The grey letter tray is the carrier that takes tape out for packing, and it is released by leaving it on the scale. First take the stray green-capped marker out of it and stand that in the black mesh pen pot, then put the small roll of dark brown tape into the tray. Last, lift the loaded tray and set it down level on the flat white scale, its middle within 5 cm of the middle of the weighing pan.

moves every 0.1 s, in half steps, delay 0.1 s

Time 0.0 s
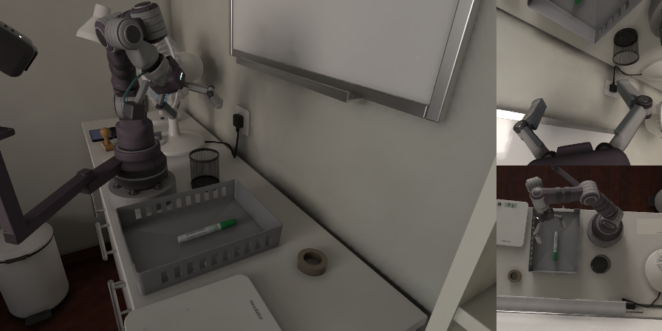C526 R476547400545575549411532532092e439514412

hold
R500502500500498500500
R500508500499494502500
R499520502495484504500
R498534503492470509500
R498550503488454512500e529510492
R498564503484438514500e540514492
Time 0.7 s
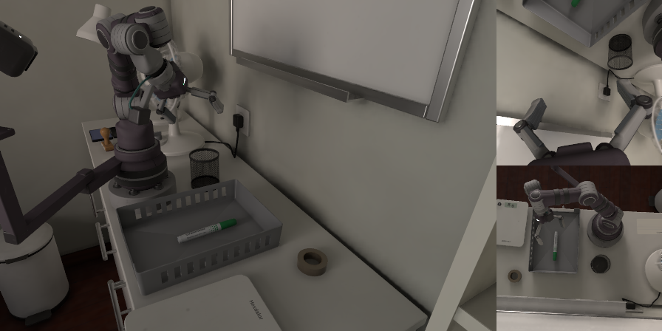C526 R476551400535578552406530519092e441515411

R498578503482424515500e551520493
R498590503478410517500e559522496
R501596503478398517500e566526503
R504600500476388516500e573530511
R509600496477380514500e576532521
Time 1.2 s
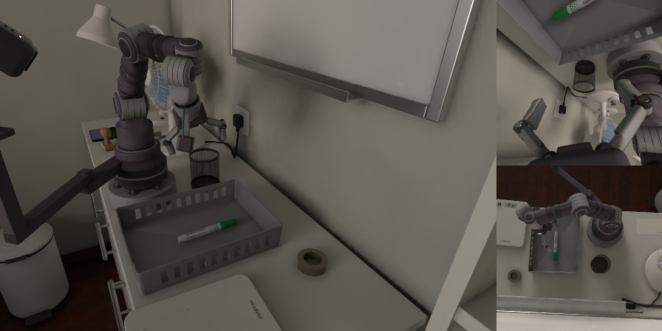C526 R476566401499586551408520466092e449518410

R515598495478374513500e578534533
R522592495481372512500
R530586497484372511500
R538576500487376511500
R540566503489382510500
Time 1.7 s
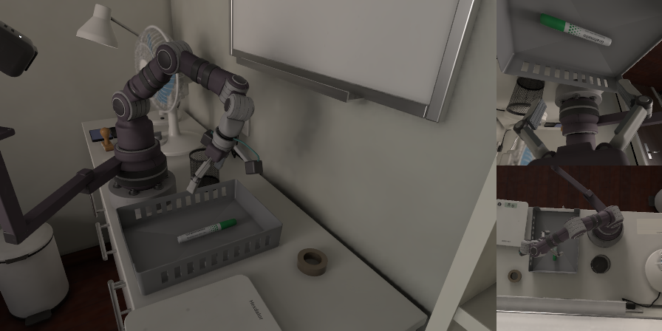C526 R479585400459589520465505407092e464525416

R542556507490390508500
R541546509493402507500
R538536511496416507500
R533528511497434505500
R524520510498452503500
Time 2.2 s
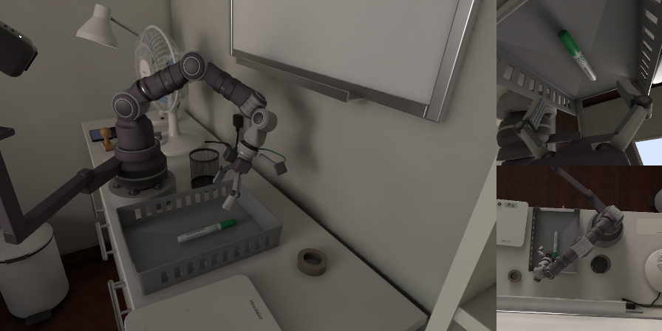C526 R487595401453586484533500405092e473531428

R517512506499470502500
hold
hold
hold
hold
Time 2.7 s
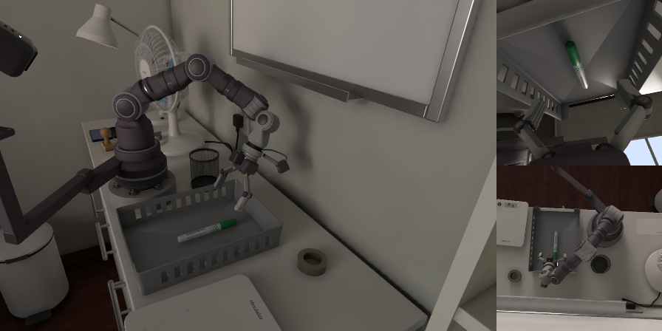C526 R490597402455586475549500413092e475533432

R500524500500500500460
R500548500500502500460
R500568500500502500460
R500572500
R500564500500500500460
R500550500500500500460
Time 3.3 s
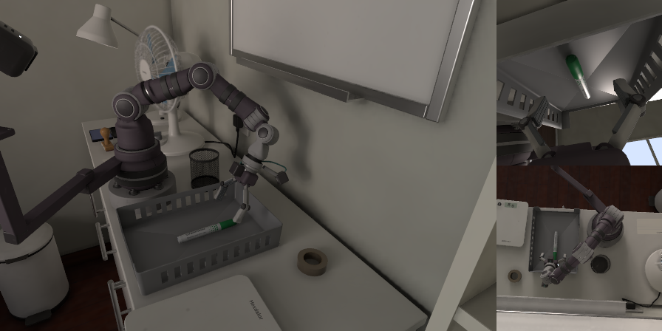C526 R490607402455586475548500412078e478539430

R500532500500500500467
hold
hold
R500502500500500500460
R500500500500500500460
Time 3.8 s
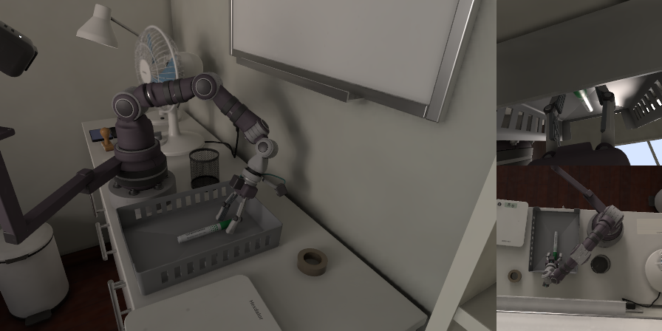C526 R490612402455586475548500412040e478542430

hold
hold
hold
hold
hold
